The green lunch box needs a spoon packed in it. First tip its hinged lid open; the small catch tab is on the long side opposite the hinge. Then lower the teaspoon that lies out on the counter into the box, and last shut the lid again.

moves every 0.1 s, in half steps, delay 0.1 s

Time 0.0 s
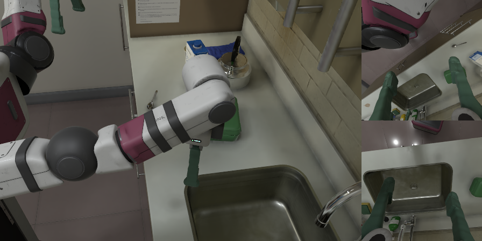C544 R512643362500600500518500598100e461606335 L435603435500600500518500598100e400572477

hold
R500502500 L500502500
R500510500e500512500 L500510500e500510500
R500522500e500524500 L500522500e498522499
R500532500e500532500 L500532500e498534499
R500540500e500542500 L500540500e500540500
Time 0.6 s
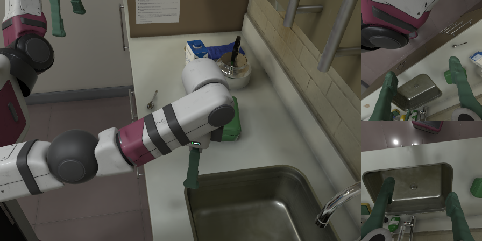C544 R512645362500600500518500598100e461609335 L435606435500600500518500598100e400574478

R500548500e501552498 L500548500e504546505
R498552499e502556497 L500550500e506546506
R500544500e501546498 L500544500e503542504
R500540500e500540500 L500540500e500540500
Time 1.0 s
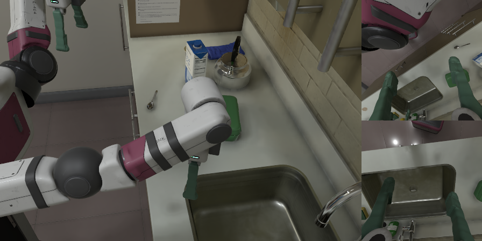C544 R512656362500600500518500598100e462620335 L435616435500600500518500598100e401584478

R498540499e500540500 L498540499e498540499
R498540499e500542500 L498540499e498542499
R501542498e500542500 L500542500e500542500
R501542498e500542500 L500542500e500542500
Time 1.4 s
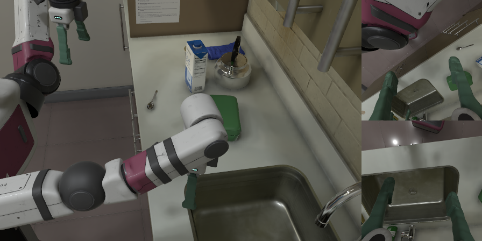C544 R512665362500600500518500598100e462629335 L435625435500600500518500598100e401593479

R500542500e500542500 L500542500e500542500
R500542500e500542500 L500542500e500542500
R500540500e500542500 L500540500e500540500
R498536499e500538500 L498536499e498538499
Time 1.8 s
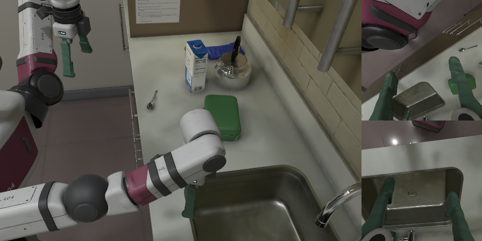C544 R512676362500600500518500598100e462640335 L435636435500600500518500598100e401605479

R498538499e500540500 L498538499e500538500
R500538500e500538500 L500538500e500538500
R500538500e500538500 L500538500e500538500
R500536500e500536500 L500538500e498538499
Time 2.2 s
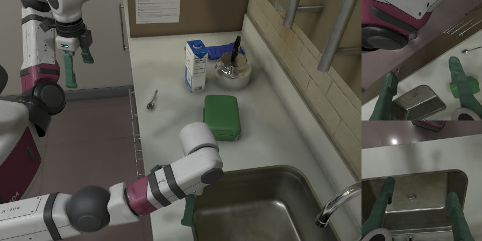C544 R512683361500600500518500598100e462647335 L435643435500600500518500598100e401611479

R500540500e500538500 L500540500e498540499
R500538500e499536502 L500536500e497538496
R500530500e499526502 L500528500e493534492
R500516500e497516501 L498518499e493522492
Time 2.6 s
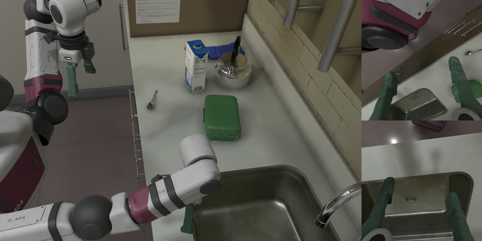C544 R512692362500600500518500598100e461656335 L435653435500600500518500598100e400622478

R498506499 L498508499
hold
hold
hold
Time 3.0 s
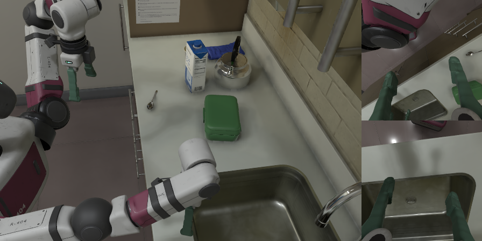C544 R512694361500600500518500598100e461657335 L435654435500600500518500598100e400623477

R503510511507506499460 L506504501495492502500
R504518521512514500460 L512506502488482505500
R506524526513518501460 L521508507486474508500
R507526529516518500500 L527510508486468508500
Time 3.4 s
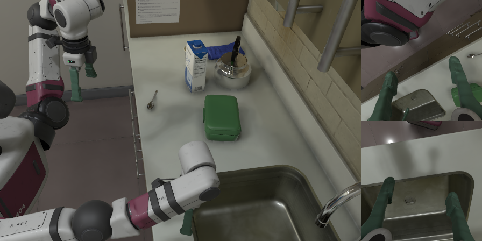C544 R513696364500600505523495597099e462659335 L436655435499600496512505599100e403625480

R507526529518518501460 L530512508486466508500
R505522528517518503460 L530512508488466509500
R502520529517520503460 L531512510491466509500
R502520529517520503460 L531512510491466509500
